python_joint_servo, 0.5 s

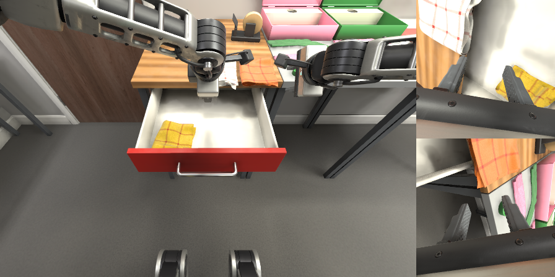R joints 107 50 -124 106 -139 46 -7, 582 -241 857, 74 1 -67, 67 1 74, 51. L joints 107 8 -119 89 -108 60 1, 550 1 850, 55 0 -83, -83 -1 -55, 58. Torso joints 306. Base. Head 0 52. Camera 115 0 1172, 62 0 -79, 0 -100 0
right.servo_j([1.862, 0.876, -2.164, 1.855, -2.417, 0.810, -0.129])
right.gripper.move(0.051)
left.servo_j([1.875, 0.138, -2.080, 1.554, -1.887, 1.043, 0.011])
left.gripper.move(0.058)
torso.move(0.306)
base.move(0.000, 0.000, 0.000)
head.move(0.000, 0.908)

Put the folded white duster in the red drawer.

right.servo_j([1.866, 0.900, -2.169, 1.853, -2.411, 0.793, -0.153])
left.servo_j([1.823, -0.014, -2.142, 1.430, -2.176, 1.039, 0.224])
